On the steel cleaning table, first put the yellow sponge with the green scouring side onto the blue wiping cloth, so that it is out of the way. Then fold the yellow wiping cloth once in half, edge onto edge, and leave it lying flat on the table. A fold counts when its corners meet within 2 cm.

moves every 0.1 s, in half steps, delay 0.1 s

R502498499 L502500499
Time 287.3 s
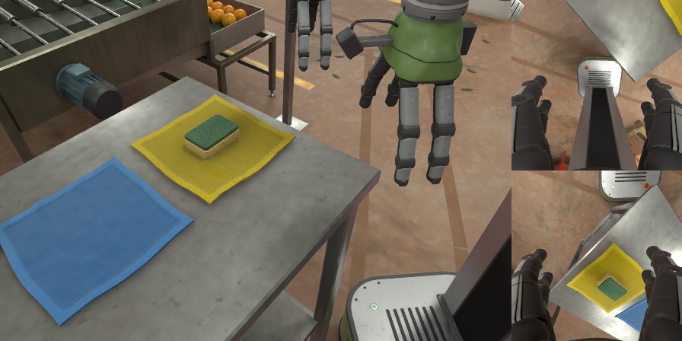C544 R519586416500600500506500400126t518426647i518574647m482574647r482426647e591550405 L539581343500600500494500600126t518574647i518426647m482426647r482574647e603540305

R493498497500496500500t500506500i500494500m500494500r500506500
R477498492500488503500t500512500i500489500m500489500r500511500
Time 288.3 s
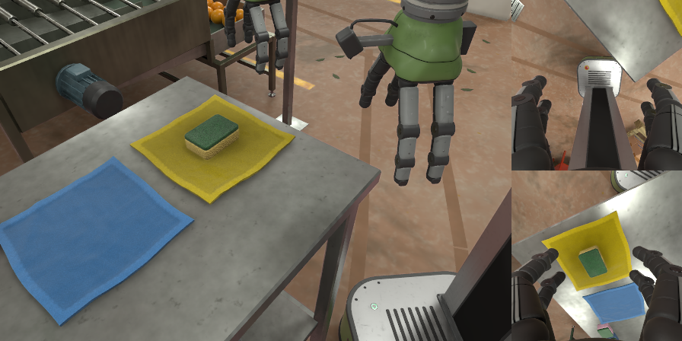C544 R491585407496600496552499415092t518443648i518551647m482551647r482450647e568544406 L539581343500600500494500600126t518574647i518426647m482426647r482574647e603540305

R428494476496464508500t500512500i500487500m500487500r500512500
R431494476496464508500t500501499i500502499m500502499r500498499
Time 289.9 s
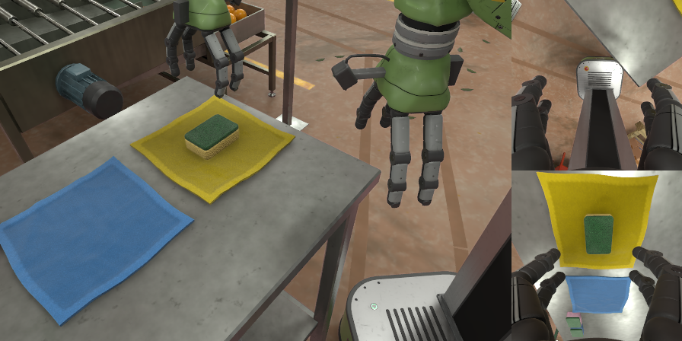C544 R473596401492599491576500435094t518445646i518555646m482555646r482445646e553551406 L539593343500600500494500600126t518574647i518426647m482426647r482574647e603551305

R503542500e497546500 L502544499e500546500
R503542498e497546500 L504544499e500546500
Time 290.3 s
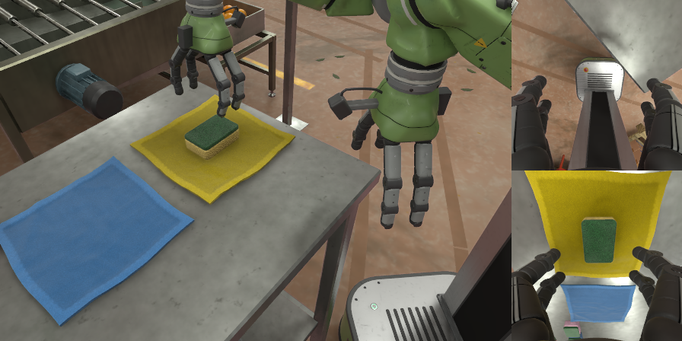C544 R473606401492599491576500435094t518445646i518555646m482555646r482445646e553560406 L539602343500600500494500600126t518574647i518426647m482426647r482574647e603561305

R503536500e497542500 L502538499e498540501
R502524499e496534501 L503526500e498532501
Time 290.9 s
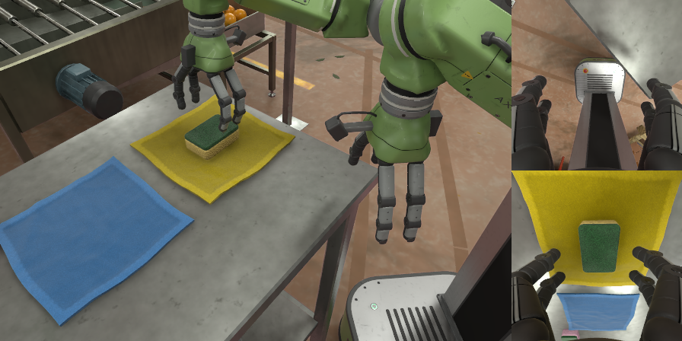C544 R473611401492599491576500435094t518445646i518555646m482555646r482445646e553567406 L539608343500600500494500600126t518574647i518426647m482426647r482574647e603567305

hold
R502516499
R503532498500502500500
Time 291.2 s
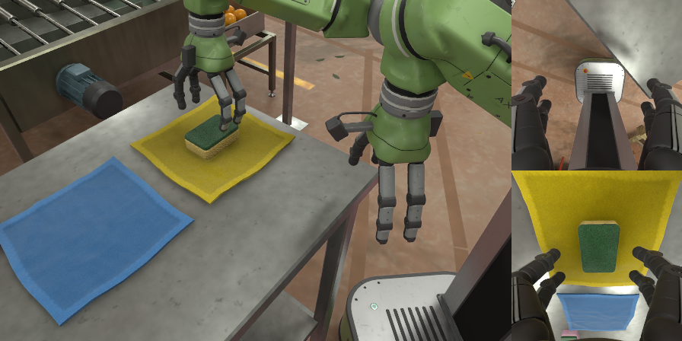C544 R473612401492599491576500435094t518445646i518555646m482555646r482445646e553568406 L539608343500600500494500600126t518574647i518426647m482426647r482574647e603567305

R503544498
R502546496
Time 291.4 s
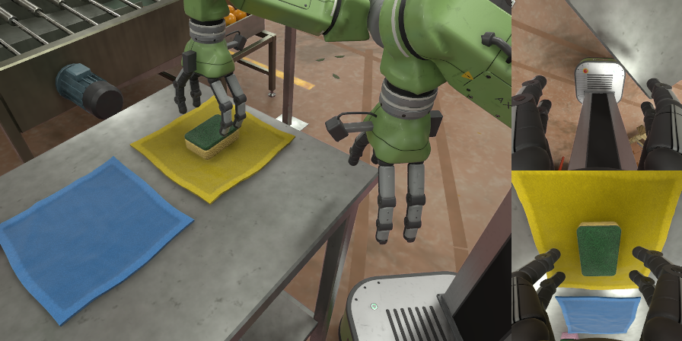C544 R473616401492599491575500434094t518445646i518555646m482555646r482445646e554570405 L539608343500600500494500600126t518574647i518426647m482426647r482574647e603567305

R504544495500502500500
R505536496
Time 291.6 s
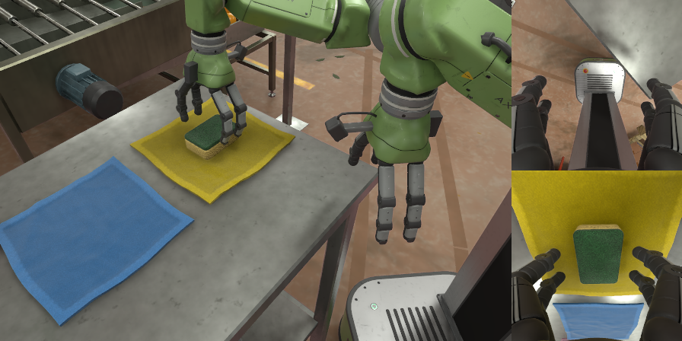C544 R473621400492599491575500434094t518445646i518555646m482555646r482445646e554572405 L539608343500600500494500600126t518574647i518426647m482426647r482574647e603567305

R503520498
hold
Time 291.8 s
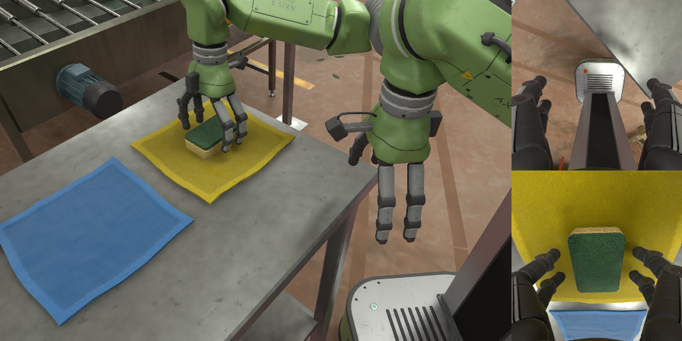C544 R473625400492599491575500434094t518445646i518555646m482555646r482445646e555573405 L539608343500600500494500600126t518574647i518426647m482426647r482574647e603567305

hold
hold
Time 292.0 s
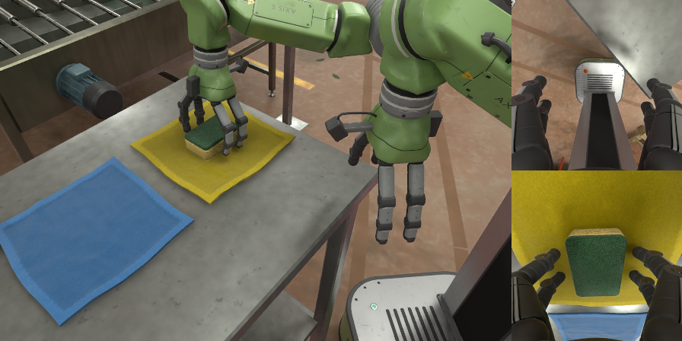C544 R473625400492599491575500434094t518445646i518555646m482555646r482445646e555573405 L539608343500600500494500600126t518574647i518426647m482426647r482574647e603567305

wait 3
R504498499
hold
hold
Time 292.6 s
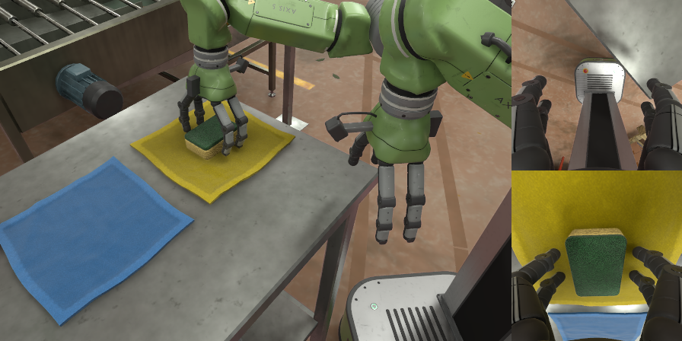C544 R473625400492599491575500434094t518445646i518555646m482555646r482445646e555573405 L539608343500600500494500600126t518574647i518426647m482426647r482574647e603567305

hold
Rt500509500i500494500m500494500r500506500
Rt500514500i500488500m500488500r500512500
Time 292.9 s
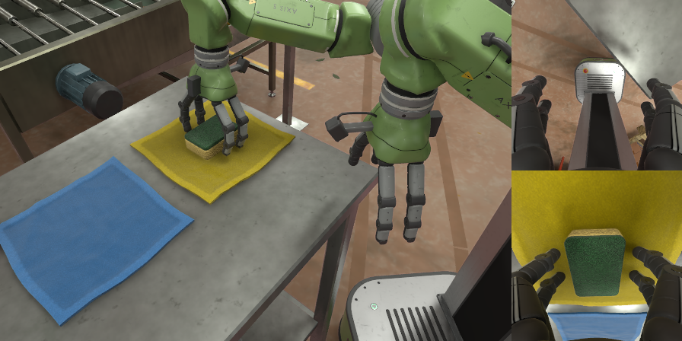C544 R473625400492599491575500434086t518449647i518552646m482552646r482448646e555573405 L539608343500600500494500600126t518574647i518426647m482426647r482574647e603567305

Rt500513500i500487500m500487500r500513500
Ri500487500m500487500r500512500
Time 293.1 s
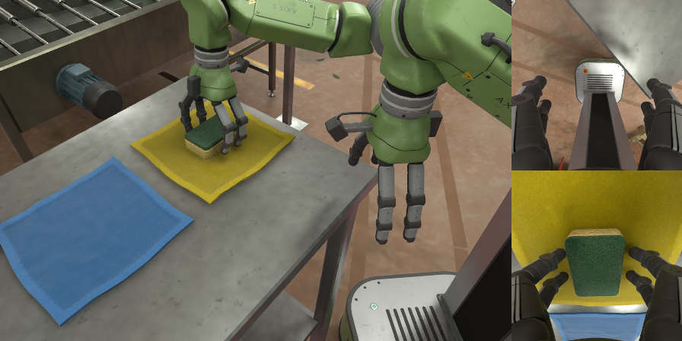C544 R473625400492599491575500434072t518457646i518545646m482545646r482455646e555573405 L539608343500600500494500600126t518574647i518426647m482426647r482574647e603567305

Ri500489500m500489500r500511500
Rt500502500i500495500m500495500r500505500
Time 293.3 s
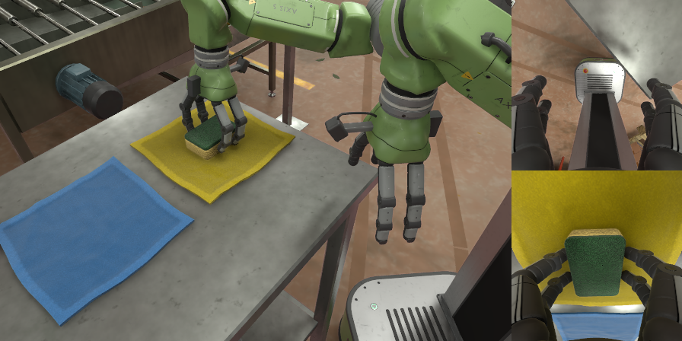C544 R473625400492599491575500434063t518459646i518539646m482539646r482460646e555573405 L539608343500600500494500600126t518574647i518426647m482426647r482574647e603567305

Rt500503500i500496500m500496500r500505500
Rt500505500
Rt500505500
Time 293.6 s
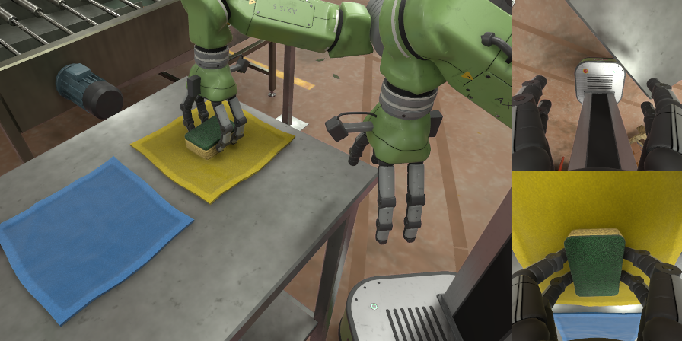C544 R473625400492599491575500434061t518460647i518537646m482538646r482462647e555573405 L539608343500600500494500600126t518574647i518426647m482426647r482574647e603567305

Rt500501500i500499500m500499500r500501500
Rt500510499i500485498m500485498r500515498
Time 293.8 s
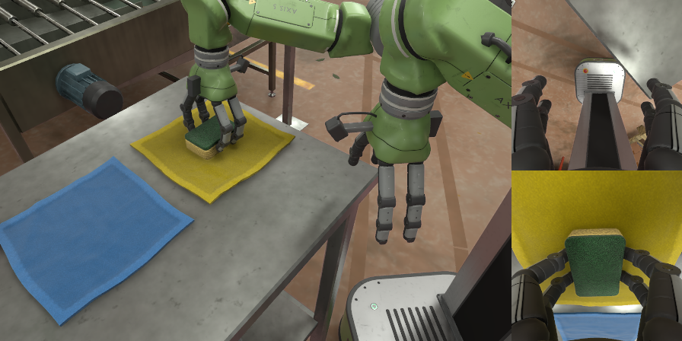C544 R473625400492599491575500434059t518462647i518537646m482537646r482463647e555573405 L539608343500600500494500600126t518574647i518426647m482426647r482574647e603567305

Rt500519496i500472493m500472493r500528493
R500486497t500525494i500465489m500465489r500535489
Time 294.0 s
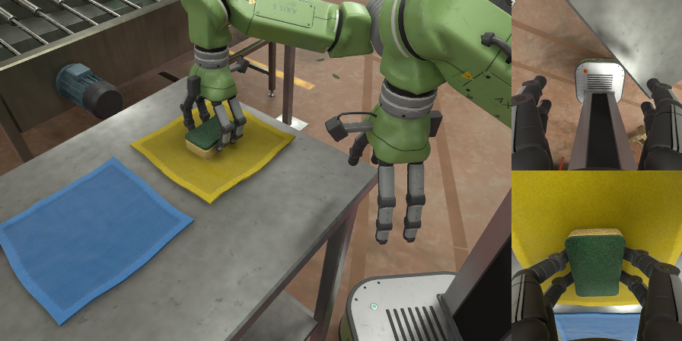C544 R473625400492599491575500434046t518468646i518530646m482530646r482469646e555573405 L539608343500600500494500600126t518574647i518426647m482426647r482574647e603567305

R499466496t500519495i500474492m500474492r500526492
R493448487t500511498i500486497m500485497r500516497
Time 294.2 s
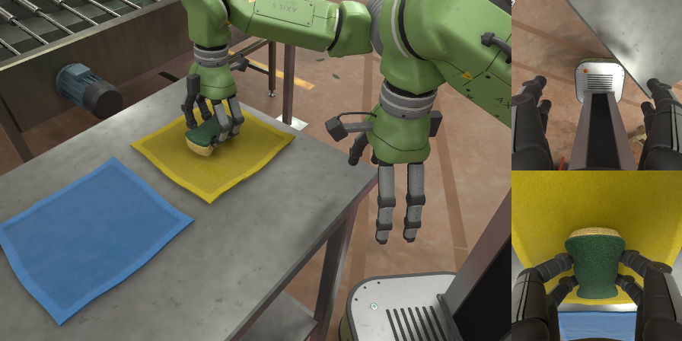C544 R473622400492599491575500434027t518476644i518519643m482520643r482479644e554572405 L539608343500600500494500600126t518574647i518426647m482426647r482574647e603567305

R484444475t500506500i500493500m500492500r500509499
R472452454t500503500i500496500m500495500r500506499
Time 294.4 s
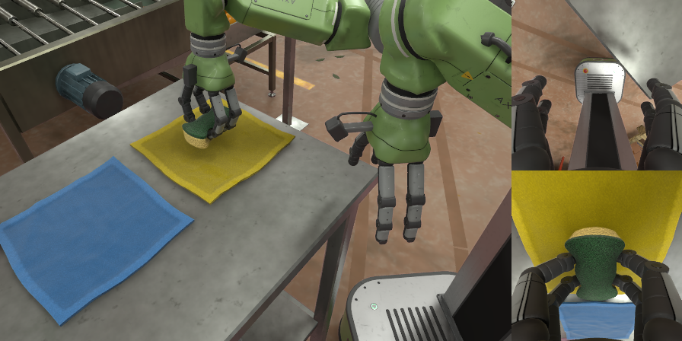C544 R472616397492599491575500434029t518476645i518521645m482522645r482477645e552569404 L539608343500600500494500600126t518574647i518426647m482426647r482574647e603567305

R457472435497500502500t500503500i500496500m500496500r500505500
R447488417495500504500t500503500i500496500m500496500r500504500
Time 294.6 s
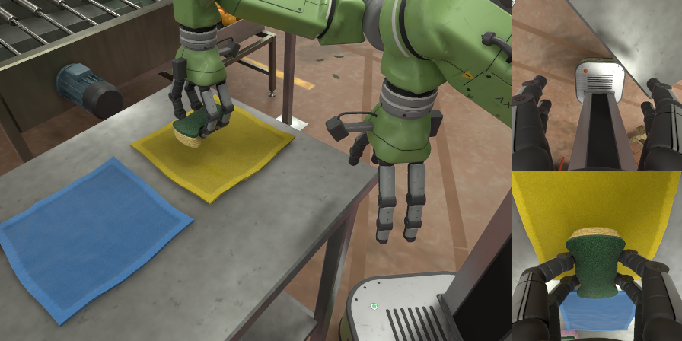C544 R466613388491599490575500434034t518474646i518524646m482525646r482475646e548567402 L539608343500600500494500600126t518574647i518426647m482426647r482574647e603567305

R441498409495500504500t500503500i500496500m500496500r500504500
R440500407495500506500t500503499i500496499m500496499r500504499
